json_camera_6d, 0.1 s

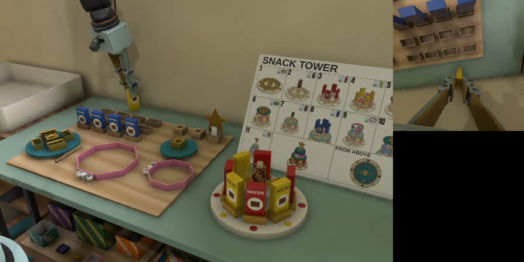R -238 -156 1347, 22 78 59, -69 -31 66, 17. Camera 551, -4 -89 -45
{"arm": {"position": [-0.238, -0.156, 1.347], "rotation": [-0.692, 0.552, -0.464, -0.687, -0.306, 0.659], "gripper": 0.017}}

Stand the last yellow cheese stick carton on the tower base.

{"arm": {"position": [-0.238, -0.158, 1.346], "rotation": [-0.692, 0.553, -0.464, -0.687, -0.308, 0.658], "gripper": 0.013}}
